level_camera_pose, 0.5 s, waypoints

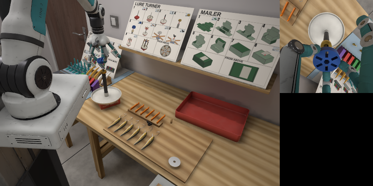R -218 441 1001, 0 100 0, -60 0 80, 51, tips 0 -32 146, 89 -29 145, 20 28 146, -20 27 146, -96 -31 142. Base. Camera 1561, 0 56 83, 100 1 0
R446610500500600500440500580051t500500500i500500500m500500500r500500500l500500500 B500500500

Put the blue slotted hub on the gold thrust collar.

R446617500500600500440500580037t500515493m491488495r508488495
